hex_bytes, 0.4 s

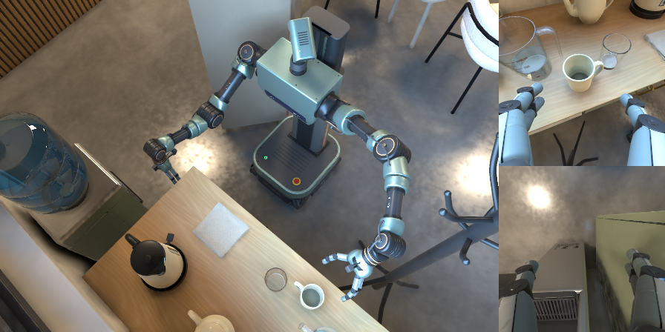R -484 1663 699, -3 100 -2, 73 1 -68, 126, tips 0 -75 146, 12 74 147, -12 74 147. L 202 1375 181, -59 74 -31, -43 4 90, 115, tips 0 67 147, 12 -65 147, -12 -65 147. Camera 2425, -6 92 40, 100 6 0

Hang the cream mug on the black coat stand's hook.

7FC8008038008008000008008008008008008008008008007B8768A306FC82B86414480083F7EE8007C67EC8007C67EC
